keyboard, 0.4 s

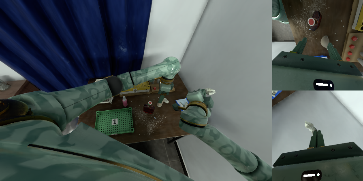R 322 355 259, 63 21 75, -52 -61 60, 2. L 151 477 315, -7 98 -18, 18 19 97, 71. Base. Head 24 53. Camera 637, 0 79 61, 100 0 0

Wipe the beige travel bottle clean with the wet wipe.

L> d26 f24 w18 i5 e23 l12
